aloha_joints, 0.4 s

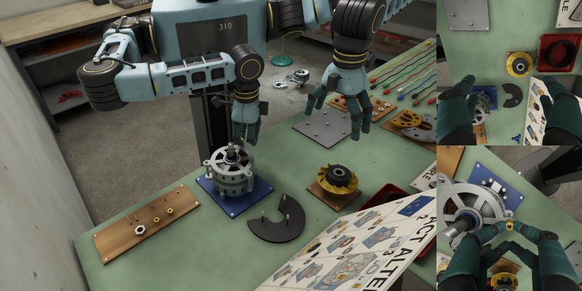R joints 90 10 -90 107 -90 90 123, 336 53 120, 0 0 -100, -90 43 0, 6, tips 19 -11 130, 19 12 130, -19 5 128, -19 -5 128. L joints 129 58 -117 114 -69 90 80, 423 241 220, 0 0 -100, 87 49 0, 108, tips 19 62 132, 19 -62 131, -19 -62 131, -19 63 131. Torso joints 701. Base. Camera 917 -51 611, -76 3 -65, 11 99 -9
[2.259, 1.018, -2.034, 1.983, -1.205, 1.567, 1.392, 0.97, 0.019, 0.062, 0.132, 0.019, -0.062, 0.131, -0.019, -0.062, 0.131, -0.019, 0.063, 0.131, 1.579, 0.167, -1.568, 1.873, -1.566, 1.571, 2.151, 0.06, 0.019, -0.011, 0.130, 0.019, 0.012, 0.130, -0.019, 0.005, 0.128, -0.019, -0.005, 0.128, 0.701, 0.000, 0.000, 0.000]

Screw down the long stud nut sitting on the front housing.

[2.254, 1.021, -2.038, 1.988, -1.212, 1.560, 1.392, 0.97, 0.019, 0.062, 0.131, 0.019, -0.063, 0.131, -0.019, -0.063, 0.132, -0.019, 0.063, 0.132, 1.578, 0.165, -1.575, 1.874, -1.569, 1.568, 2.155, 0.18, 0.019, -0.019, 0.130, 0.019, 0.020, 0.131, -0.019, 0.013, 0.129, -0.019, -0.014, 0.129, 0.704, 0.000, 0.000, 0.000]
